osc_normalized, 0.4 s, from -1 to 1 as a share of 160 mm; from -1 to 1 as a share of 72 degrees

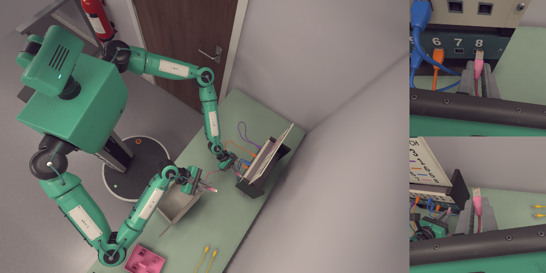R 632 -100 388, 83 5 -55, 5 -100 0, 12. L 754 82 99, 79 -31 -53, -39 -92 -4, 13. Base. Camera 628 -257 1396, -9 35 -93, 94 35 4

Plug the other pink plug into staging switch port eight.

[0.000, -0.003, 0.000, 0.000, 0.000, 0.000, 1.00, 0.012, 0.003, -0.002, 0.000, 0.000, 0.000, 1.00, 0.000, 0.000, 0.000]
